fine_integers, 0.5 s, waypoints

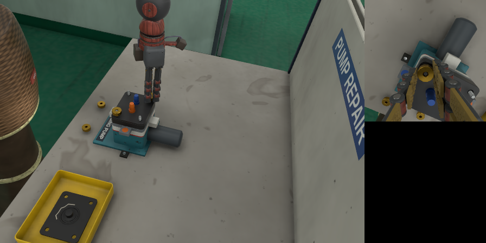R 578 -154 151, 0 0 -100, 15 -99 -1, 25. Camera 524 -852 737, 16 69 -71, 99 -13 10
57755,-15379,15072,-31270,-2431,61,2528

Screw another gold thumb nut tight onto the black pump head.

57754,-15444,15164,-31383,861,72,4030
